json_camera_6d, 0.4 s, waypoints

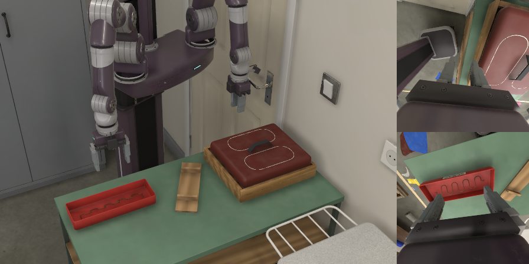R -287 100 1736, 3 85 52, 91 -24 35, 94. L 154 -101 2032, 0 81 58, 45 52 -73, 37. Base. Camera 1257, 1 -81 -58
{"right": {"position": [-0.287, 0.100, 1.736], "rotation": [-0.421, -0.463, 0.780, 0.907, -0.241, 0.346], "gripper": 0.094}, "left": {"position": [0.154, -0.101, 2.032], "rotation": [0.892, -0.264, 0.367, 0.452, 0.516, -0.727], "gripper": 0.037}, "base": [0.000, 0.000, 0.000]}

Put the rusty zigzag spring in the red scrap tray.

{"right": {"position": [-0.286, 0.093, 1.738], "rotation": [-0.422, -0.470, 0.776, 0.906, -0.246, 0.344], "gripper": 0.094}, "left": {"position": [0.153, -0.100, 2.031], "rotation": [0.892, -0.262, 0.369, 0.452, 0.515, -0.728], "gripper": 0.037}, "base": [0.000, 0.000, 0.000]}
